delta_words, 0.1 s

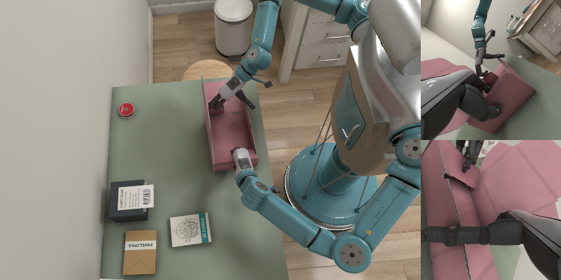R 0 1090 697, -29 96 5, -74 -19 -65, 73, tips 99 -20 80, 23 66 97, 5 70 102. L 40 1085 464, -26 90 34, 12 38 -92, 15, tips 15 -27 124, 15 -70 125, 6 -44 70. Base. Camera 1143, -4 89 45, 100 4 0

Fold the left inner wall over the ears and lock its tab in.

R right 1 down 8 away 3 tipaway 1 cw 1 close 2t500502501i500500500m500498501 L left 1 down 4 near 1 tipaway 0 close 15t500495499i501505499m500500500 B500500500
